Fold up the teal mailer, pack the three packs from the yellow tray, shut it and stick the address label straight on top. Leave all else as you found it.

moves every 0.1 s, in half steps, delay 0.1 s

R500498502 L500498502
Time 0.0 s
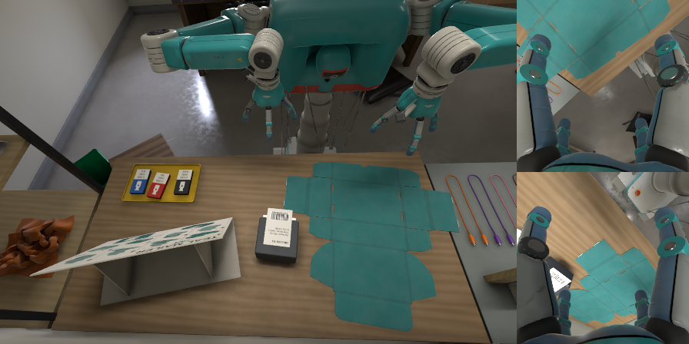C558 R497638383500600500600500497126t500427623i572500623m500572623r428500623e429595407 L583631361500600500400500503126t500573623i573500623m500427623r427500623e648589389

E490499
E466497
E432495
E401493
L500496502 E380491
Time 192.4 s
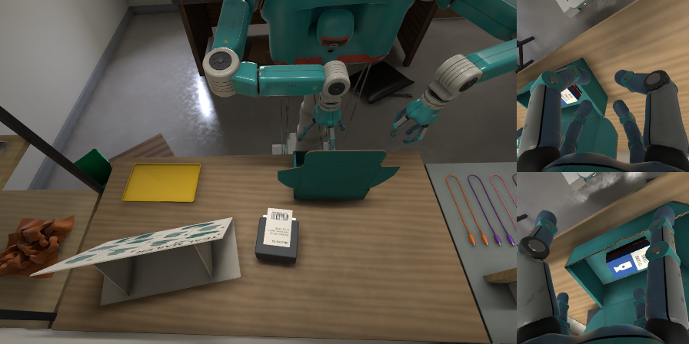C558 R540663387500600500526500404126t500430624i572500625m500570624r425500622e468606396 L599659380479598500594520527040t500526623i527500623m500473623r473500623e673607415

hold
R492492499498492498500t500511500i493500499m500492499r509500500
R477482496494478497500t500512500i488500500m500488500r512500500
R467476492491470495500t500511500r511500500
R465474492491468493500t500507499i490500499m500490499r511500499
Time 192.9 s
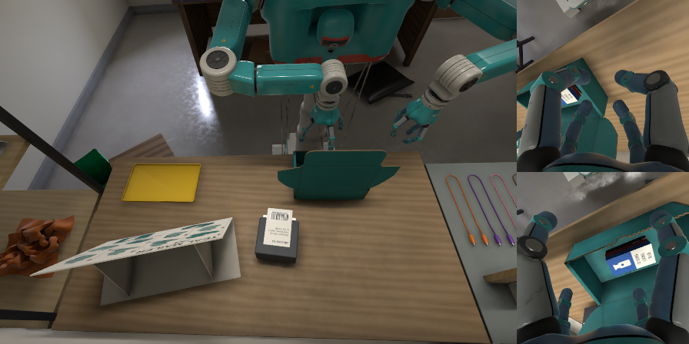C558 R538662387501600498534498406116t500436624i566500624m500565624r435500624e465605396 L599659380479598501594520527040t500526623i527500623m500473623r473500623e673607415

R465476492491466493500t500506500i490500500m500489500r511500500
R465476492489466493500t500505500i490500500m500489500r512500500
R463474492489466495500t500506500i489500500m500488500r512500500 L500492496498504502500
R463474492491466495500t500506500i489500500m500489500r512500500 L498484486494510505500
R465474490491468495500t500507500i489500500m500489500r512500500 L500478478490516505500
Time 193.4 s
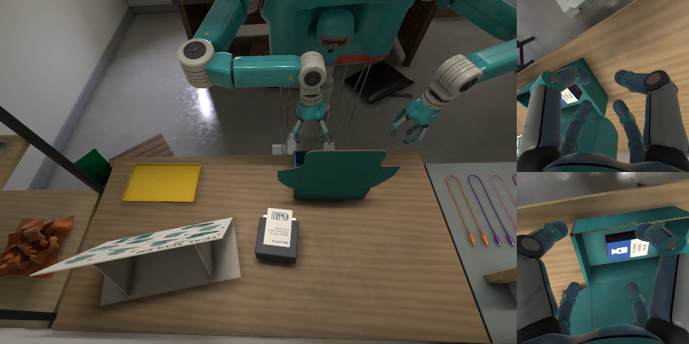C558 R528656384509599490561486422091t500446623i551500624m500550623r451500623e451600400 L598659380479598500595521525040t500526623i527500623m500473623r473500623e673607415

R465476490491468493500t500508500i488500500m500488500r512500500 L499478476490518505500
R465476492491466493500t500508500i488500500m500488500r512500500 L499478476491518507500
R465476492491466495500t500508500i488500500m500488500r512500500 L498476478491516507500
R467476492489468495500t500511500i489500500m500494500r505500500 L497476476491516507500
R469478489489468493500t500512500i494500500m500494500r505500500 L499478476491518507500
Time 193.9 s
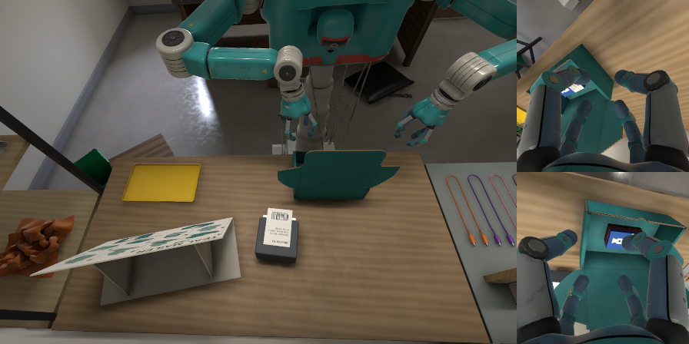C558 R518650380519597486581477446063t500457623i534500624m500533623r468500623e438596406 L598653373473596496596527509040t500526623i527500623m500473623r473500623e673605415

R469478489491466493500t500512500i496500500r503500500 L498478478491518507500
R470480487491466493500t500502499i494500498m500494498r506500498 L499478476490516505500
R472480483489466493500t500507497i486500495m500486495r514500495 L499478476490516505500
R470482479491466495500t500503499i497500499m500497499r502500499 L498478478491518507500
R469480475491466495500t500509498i492500497m500492498r507500498 L498478478491518507500
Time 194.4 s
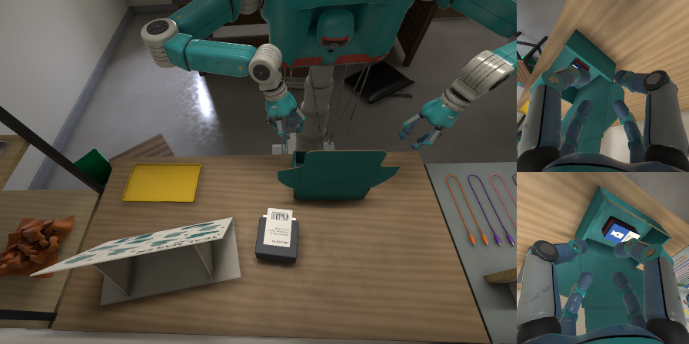C558 R510644376529594485592468476041t500469622i523500622m500524622r476500622e428594414 L598648366466594493594533490040t500526623i527500623m500473623r473500623e672604414

R468480469489466493500t500512497i488500495m500488495r512500495 L500478478491516507500
R468482463489466493500t500498501i504500501m500503501r497500501 L500482480491516507500
R469484459491468493500t500496502i510500503m500509503r491500503e491492509 L498484484491518507500
R471484459491466495500e498498502 L498486486491518507500
R476486462489466495500e500504500 L499488488491518507500
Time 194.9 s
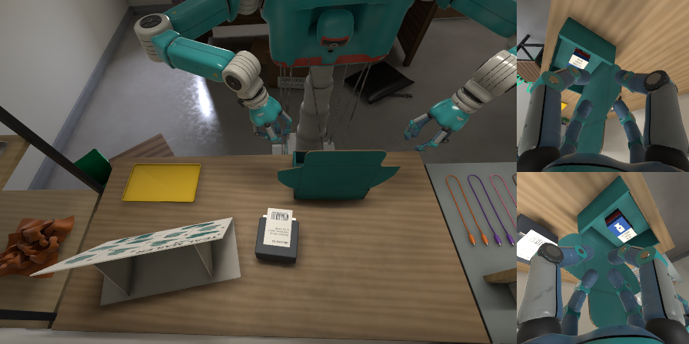C558 R502640367539591487592461508031t500475622i519500621m500519621r480500621e424592419 L597643360459591491589537472040t500526623i527500623m500473623r473500623e672604413

R478490466489466493500i503500501r497500501e502510498 L494492485490516505500
R483492470489466493500 L487498477492516505500
R487492469489466493500 L484496468493514507500
R491498471489466495500 L482498464493514507500e474500483
R496508464489466495500m500501500 L480502468492512505500
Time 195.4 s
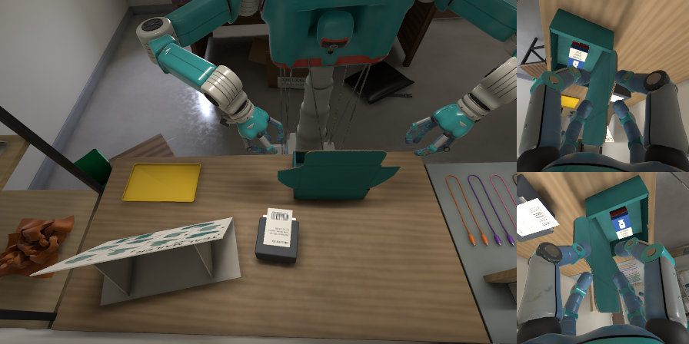C558 R497638357548588493582459540039t500474623i526500623m500526623r473500623e425595417 L595642354452587491581540456040t500526623i527500623m500473623r473500623e669606411

R505520453491468495500 L481506478494508503500
R511528455493472495500 L486512485496506502500
R513522468494480497500 L489510487496506502500
R509514487494490499500 L489506493
R504504498496496498500
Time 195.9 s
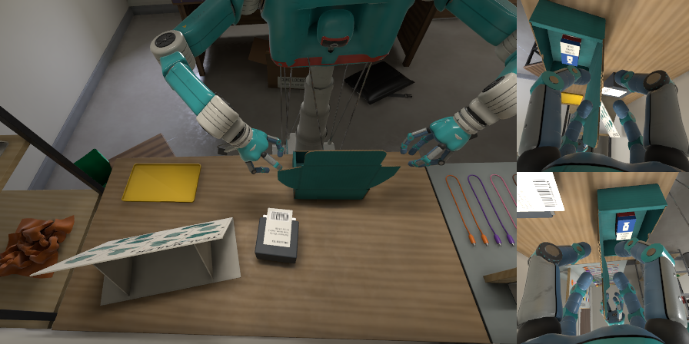C558 R498643347553585501566459563040t500474623i527500623m500527623r473500623e434601410 L590645347449585492575540448040t500526623i527500623m500473623r473500623e663608407

hold
R500496502500500500500 L502498502
hold
R508508501t500504500i496500500m500496500r505500500 L492510501t500496500i496500500m500504500r504500500
R522530502500502500500 L478532498
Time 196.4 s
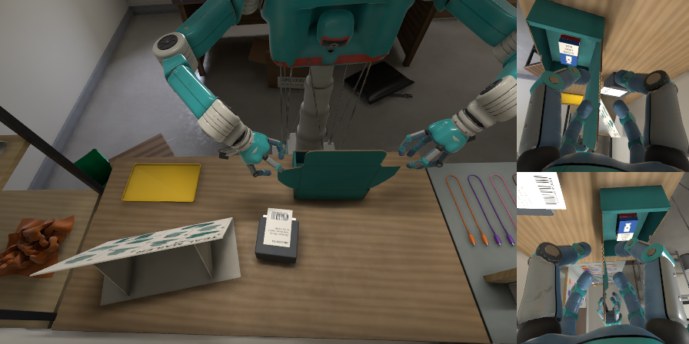C558 R499644346553585500564459565040t500474623i527500623m500527623r473500623e435601409 L590645347449585492575540447040t500526623i527500623m500473623r473500623e662608407

R530544503t500504500i495500500m500496500 L472546497t500496500i496500500m500505500
R528544501t500504500i495500500m500495500r505500500 L474544497t500496500i496500500m500505500r504500500
R522534502t500504500i495500500r505500500 L478532498t500496500i496500500m500505500
R516524502t500504500i495500500m500495500r505500500 L484522500t500496500i496500500m500505500r504500500
R510512503t500504500i495500500m500495500r505500500 L490512501t500496500i496500500m500505500r504500500
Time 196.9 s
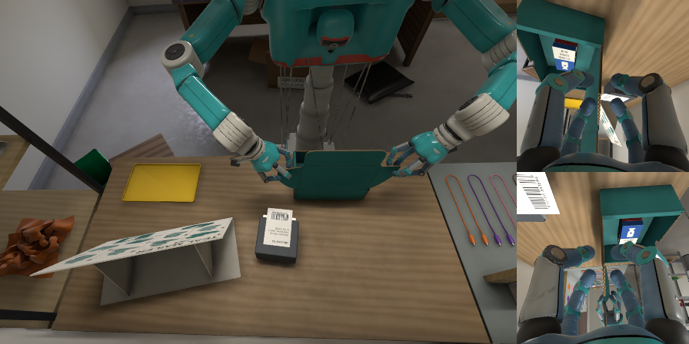C558 R505654346553585500565459564028t500480623i520500623m500521623r480500623e439607408 L583655346449585492575540447028t500520623i522500623m500479623r479500623e657613405

Rt500504500i495500500m500495500r505500500 Lt500496500i496500500m500505500
R500498502t500504500i495500500m500495500r505500500 Lt500496500i496500500m500505500r504500500
Rt500504500i495500500m500495500r505500500 Lt500496500i496500500m500505500r504500500
Rt500504500i495500500m500495500r505500500 Lt500496500i496500500m500505500r504500500
Rt500504500i495500500m500495500r505500500 Lt500496500i495500500m500506499r504500500
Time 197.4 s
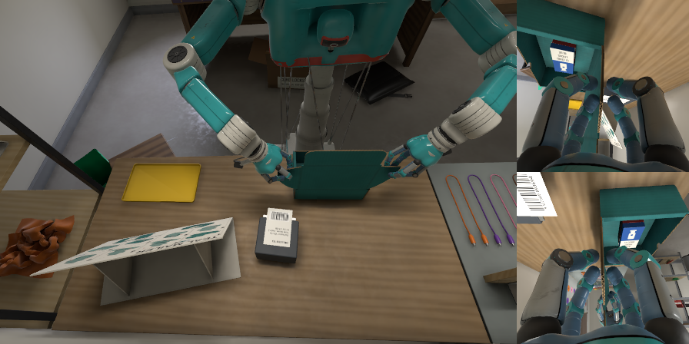C558 R506656346553585500565459564016t500486623i514500623m500515623r487500623e439608408 L582657346449585492575540447015t500514623i516500623m500486623r483500623e656614405

Rt500504501i495500500m500495500r506500500 Lt500496500i495500500m500506499r504500500
Rt500504501i494500500m500495500r506500500 Lt500496500i495500500m500501499r504500500
Rt500501500i498500500r501500499 Lt500501500i495500500r504500500
Rt500510494i485500491m500485491r516500490 Lt500501500i495500500r504500500
Rt500519486i472500477m500472478r529500477 Li499500500r505500500
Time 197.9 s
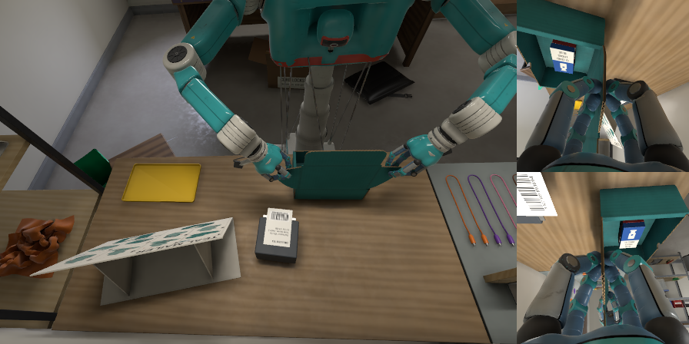C558 R506656346553585500565459564007t500490624i509500625m500510624r491500625e439608408 L582657346449585492575540447009t500511624i510500623m500488624r489500623e656614405

Rt500522483i468500472m500469473r532500472 Lr505500500
Rt500517488i475500480m500475481r527500480 Lt500495498i492500496m500507497r507500497
Rt500516489i475500481r526500480 Lt500485491i477500485m500521487r520500485
Lt500480487i471500478m500527480r526500478
R498494504 Lm500525481
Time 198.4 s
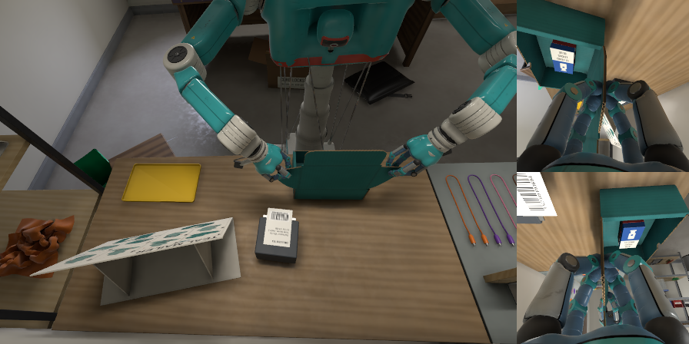C558 R507656346553585500565459564002t500492622i507500622m500507622r493500623e439608408 L582657346449585492575540447005t500509622i507500623m500491622r493500622e656614405

Li473500479
R498494504 Li472500478m500525481r525500480
Rt500518487i472500477m500473477r529500476 L502496502t500481486i470500474m500528477r528500476
Rt500520485i469500473m500470474r532500473 Lt500479484i467500471m500531474r531500473
Rt500522483i467500470m500468470r534500469 L502496504500498500500t500478483i466500469m500532472r532500471
R499496508500514502500 L501496508500488500500i466500468
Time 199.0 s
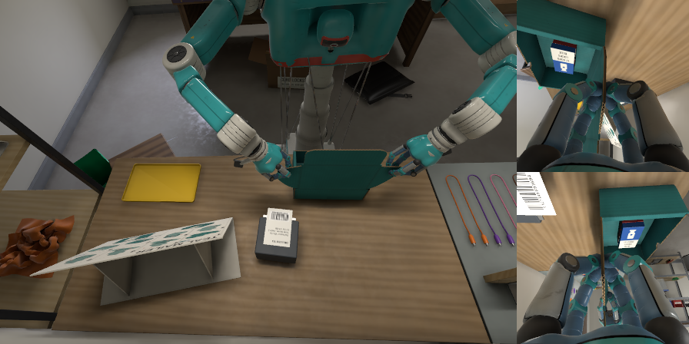C558 R507656346553585500565459564002t500492622i507500622m500507622r493500623e439608408 L582657346448585492575540447003t500508621i507500622m500491622r493500622e656614405

R500496514500528502500 L499498512500476498500
R500496518500536502500 L498496514500468498500
R502496518500538502500e474486517 L496496515500468498500
R504496518500538504500e479484512 L496496515500468498500
R506496517500538504500e483484510 L496498515500468498500
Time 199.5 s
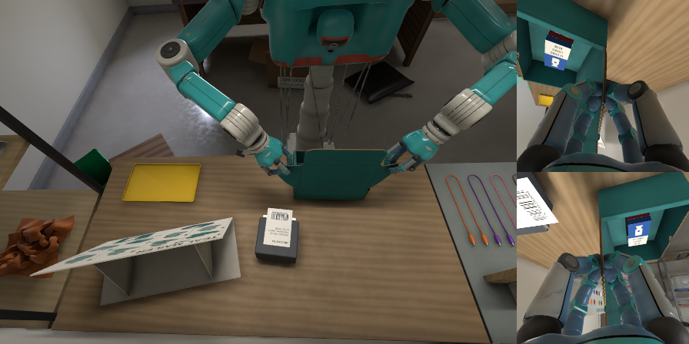C558 R507656349551585488579460547002t500492622i507500622m500507622r493500623e433606412 L581657348452586482584540464003t500508621i507500622m500491622r493500622e659614407

R508496517500538502500 L493496513500468498500
R508496515500536502500 L493496513500468498500
R508496515500536502500 L491496513500468498500
R510496515500538502500 L491498513500468498500
R511496513500538502500 L489496511500468498500m499532472r531500472
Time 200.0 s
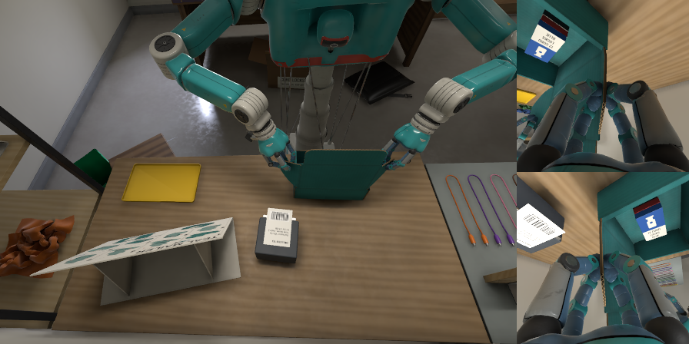C558 R509656353542586472591462518002t500492622i507500622m500507622r493500623e430604414 L580657351461586469592538490003t500508621i507500622m500491622r493500622e660615408

R511496513500538502500 L489496511500468498500
R513496513500538502500 L489496509500468498500
R513496513500538502500 L489498509500468496500
R513494511500538502500 L487498509500468496500
R515494508500538502500 L487496509500468498500
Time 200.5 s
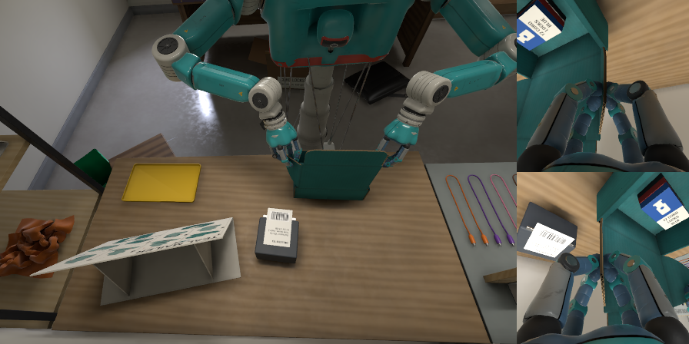C558 R512656355529587459592463486002t500492622i507500622m500507622r493500623e433605412 L577657353473587459591537517003t500508621i507500622m500491622r493500622e656617406

R515494506500538502500 L487496507500468498500
R515496506500536504500 L487498506500468498500
R517496506500536504500 L487498506500468498500
R517496506500538502500 L487498506500468496500
R517496504500538502500 L487496506500470496500e462498486
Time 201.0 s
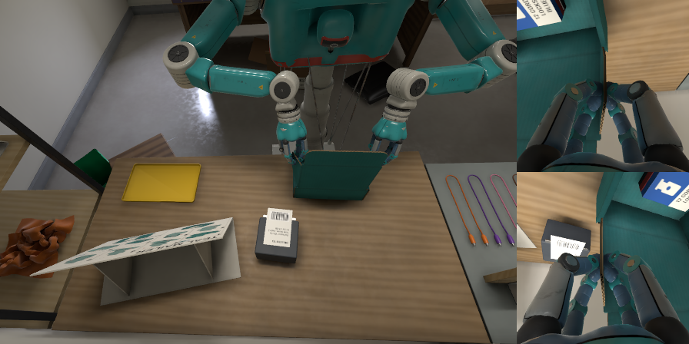C558 R515655357512587453582465455002t500492622i507500622m500507622r493500623e441607407 L574657354487587453582536544003t500508621i507500622m500492622r493500622e648619403

R516496502498536504500 L486496504500470498500e462496488
R516496502498536504500 L486498504500468498500
R515498504498534502500 L486498504498470496500
R509504513488522501500 L491504513488482497500
R503508526476506503500 L501510526476496499500t499479484i465499467m499532472r531499473
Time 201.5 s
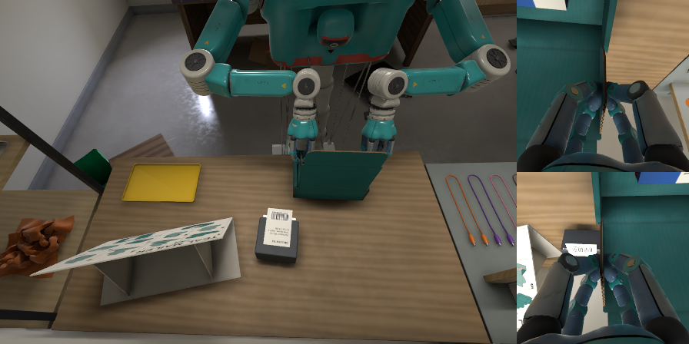C558 R519655357494587451563465431002t500492622i507500622m500507622r493500623e452610401 L571657354503587451567535566003t500508621i507500622m500492622r493500622e638619400

R502512534468498502500 L504514534468502500500i465499467m499532472r531499473
R500514532466498502500e493520509 L503516532466502500500i465499467m499532472r531499473
R499516530468500503500 L501520528468500500500i465499467m499532472r531499473
R501518528468500503500 L503522528468498500500i465499467m499532471r531499473
R501520526468500502500 L503524528468498500500t499479484i465499467m499532471r531499473
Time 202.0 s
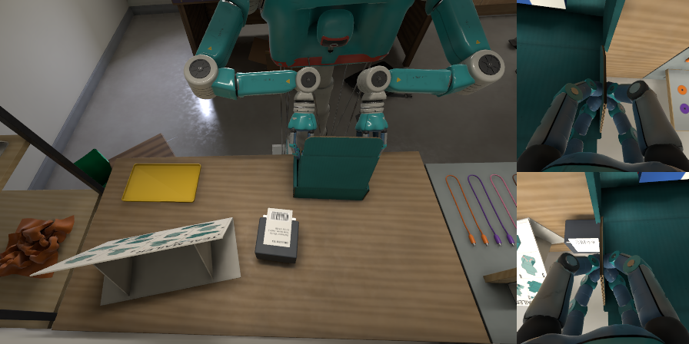C558 R519659364492571430562448441002t500492622i507500622m500507622r493500623e451616403 L570660361503571429566552554003t500508621i507500622m500492622r493500622e641626404

R501522526468502502500 L503526526468500500500t499479484i465499467m498532471r531499473
R501522524466502502500m499467469 L503528524468500500500t499479484i465499467m498532471r531499473
R500522522466500502500 L502528522468498500500t499479484i465499467m498532471r531499473
R500524520468500502500 L502530520468498500500t499479484i465499467m498532471r531499473e490528515
R500526518468502502500 L502532518466498500500t499479484i465499467m498532471r531499473e488526515
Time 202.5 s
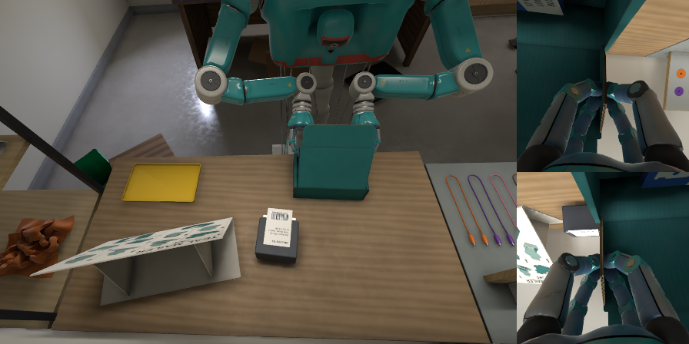C558 R520665370492546412563434459002t500492622i507500622m500507622r493500623e454626407 L571666367502546411565567536003t500508621i507500622m500492622r493500622e641634409

R502528516466502502500 L504532516466498500500t499479484i465499467m498532471r531499473
R502526514468500502500 L504532514470498499500t499479484i465499467m498532471r531499473
R499516510480500502500 L501522508480498498500t499479484i465499467m498532471r531499473
L502508504t499479484i465499467m498532471r531499473
R500498502 Lt499479484m498531471r531499473
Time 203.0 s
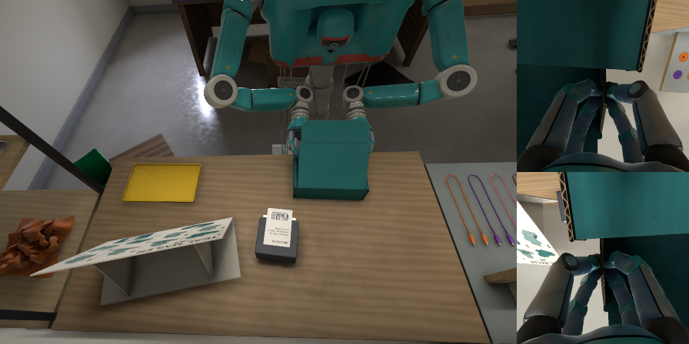C558 R520672373491521403564426479002t500492622i507500622m500507622r493500623e459634410 L571673371502521402564575517003t500508621i507500622m500492622r493500622e638641413

Lt499479484m498532471r531499473
Ri467500469m499467469 Lt499479484i465499466m498532471r531499473
Rm499467469 Lt499479484i465499466m498532471r531499473
R500498502500500498500t500513491i479500485m499479485r521500485 Lt499479484i465499466m498532471r531499473
Rt500501499i498500499m500498499r502500499 Lt499479484i465499466m498532471r531499473
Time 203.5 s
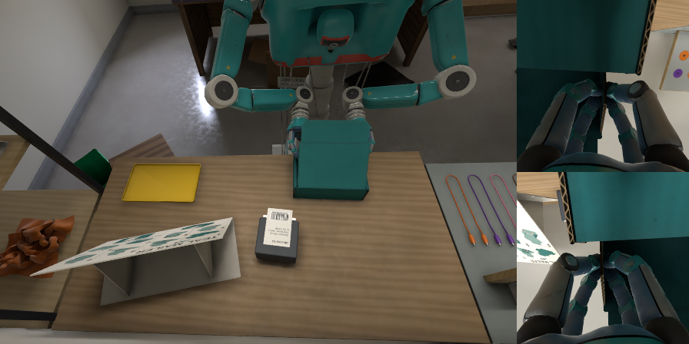C558 R520672373491520403564426479002t500492622i507500622m500507622r493500623e459635410 L571673371501520402564575516003t500508621i507500622m500492622r493500622e638641413

Rt500499500i501500500m500501500r499500500 Lt499479484i465499466m498532471r531499473
Rt500498500i502500500m500503500r497500500 Lt499479484i465499466m498532471r531499473
Rt500497499i503500499m500503499r497500499 Lt499479484i465499466m498532471r531499473
Rt500493500i508500500m500508500r492500500 Lt499479484i465499466m498532471r531499473
Rt500487500i514500500m500513500r487500500 Lt499479484i465499466m498532471r531499473
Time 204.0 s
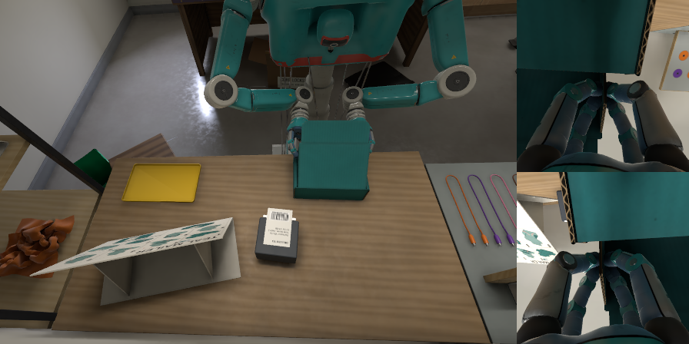C558 R520672373491520403563426479008t500489622i509500623m500510623r490500623e459635410 L571673371502520402564575516003t500508621i507500622m500492622r493500622e638641413

Rt500486501i511500501 Lt499479484i465499466m498532471r531499473
Rt500491501m500507501r493500501 Lt499479484i465499466m497532471r531499473
Rt500499501m500502501 Lt499479485i465499466m497532471r531499473
Rt500503500e497508506 Lt499479485i465499466m497532471r531499473
R500496500r501500500 Lt499479485i465499466m497532471r531499473
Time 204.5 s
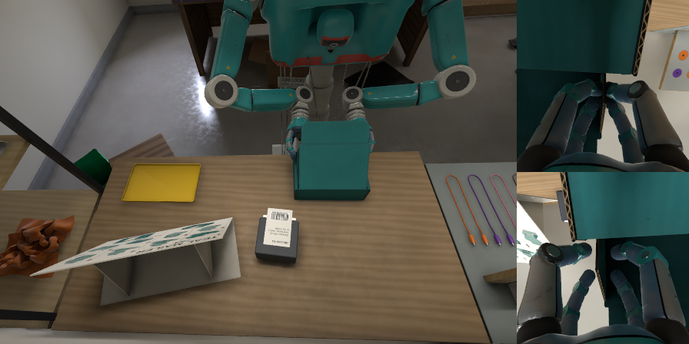C558 R520672373491520403563426479034t500475623i521500623m500522623r478500623e459635410 L571674371502520402565575517003t500508621i507500622m500492622r493500622e638641413

R496492504498500502500t500502500e491510511 Lt499479485i465499466m497532471
R495488513499496506500e485510512 L500498500500500500500t499479485i465499466m497532471
R494490523501494508500e481510514 Lt499479485i465499466m497532471
R495490531501492510500e480512518 Lt499479485i465499466m497532471
R496488539499492510500e479518524 Lt499479485i465499466m497532471
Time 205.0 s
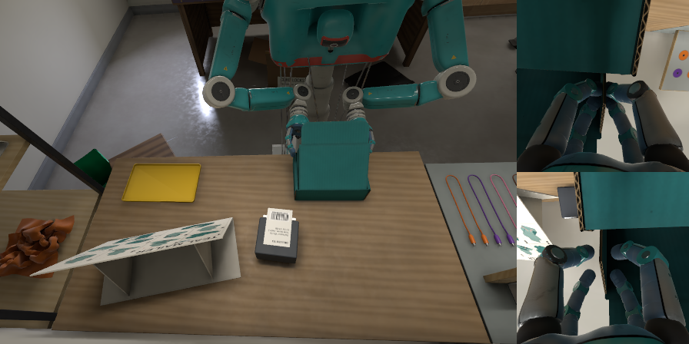C558 R519671376493520402567428480030t500478623i522500623m500522623r478500623e456637413 L571673371502520402565575516003t500508621i507500622m500492622r493500622e638641413

R495488549499492508500e479524530 Lt499479485i465499466m497532471
R481480542507494505500e462518536 Lt499479485i465499466m497532471r531499474
R450464518522498502500e424498545 Lt499479485i465499466m497532471r531499474
R433450497534500498500e412474540 Lt499479485i465499466m497532471r531499474
R445446490536500498500 Lt499479485i465499466m497532471
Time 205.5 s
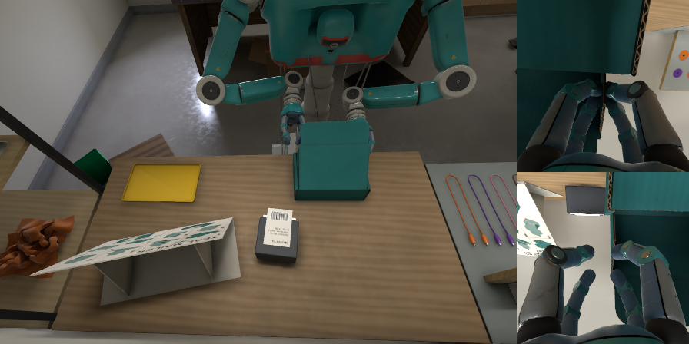C558 R514666385497527404572434479030t500478623i522500623m500522623r478500623e445641422 L571673371502520402565575516003t500508622i507500622m500492622r493500622e638641413

R466450488536500498500 Lt499479485i465499466m497532471
R483458488536502498500 Lt499479485i465499466m497532471
R489464489536502498500 Lt499479485i465499466m497532471r531499474
R493466491538500498500e495442470 Lt499479485i465499466m497532471r531499474
R497464490538500498500e499440468 Lt499479485i465499466m497532471r531499474
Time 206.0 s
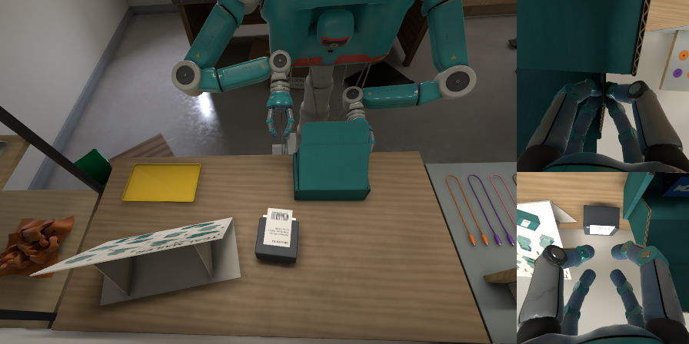C558 R504655382497558419570443457030t500478623i522500623m500522623r478500623e434628421 L571673371502520402565575516003t500508622i507500622m500492622r493500622e638641413

R501462488538502500500 Lt499479485i465499466m497532471r531499474
R503462488538502500500 Lt499479485i465499466m497532470r531499474
R507462489538500498500 Lt499479485i465499466m497532470r531499474
R513462493538500498500e515444468 Lt499479485i465499466m497532470r531499474
R521458494538502498500e520420460 Lt499479485i465499466m497532470r531499474
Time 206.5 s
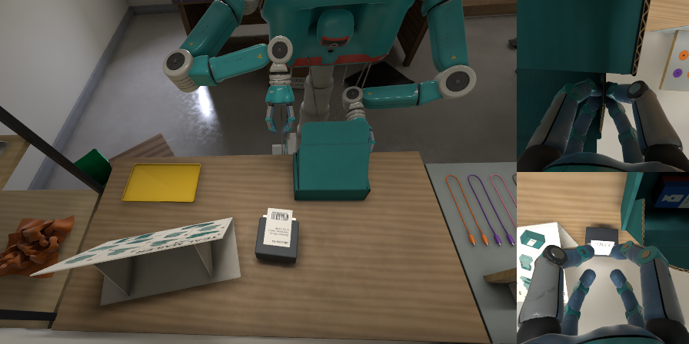C558 R505646379498583444569461440030t500478623i522500623m500522623r478500623e435616413 L571673371502520402565575516003t500508622i507500622m500492622r493500622e638641413

R532456495538502498500e532416458 Lt499479485i465499466m497532470r531499474
R542456497538500498500e540426461 Lt499479485i465499466m497532470r530499474
R554458500538500498500e550432462 Lt499479485i465499466m497532470r530499474
R563462503538502498500e560446463 Lt499479485i465499466m497532470r530499474
R571470502536502498500e574464464 Lt499480485i465499466m497532470r530499474
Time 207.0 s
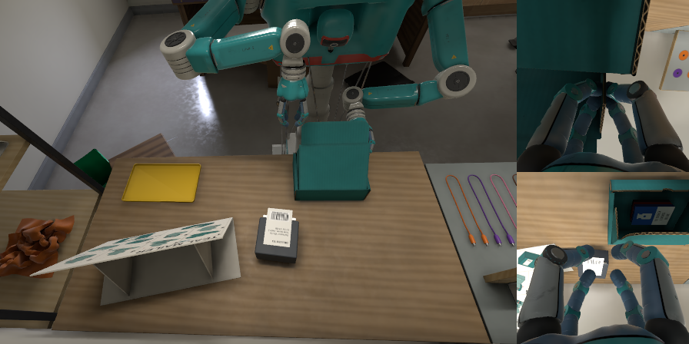C558 R514635379499597476568483429030t500478623i522500623m500522623r478500623e444595403 L571673371502520402565575517003t500508622i507500622m500492621r493500622e638641413

R581480501536500498500e581482467 Lt499480485i465499466m497532470r530499474
R589490500538500498500e589482470 L500498500t499480485i465499466m497532470r530499474
R597502499536500498500e598488475 Lt499480485i465499466m497532470r530499474
R594514498532502499500e603506481 Lt499480485i465499466m497532470r530499474
R580522497528502497500 Lt499480485i465499466m497532470r530499474
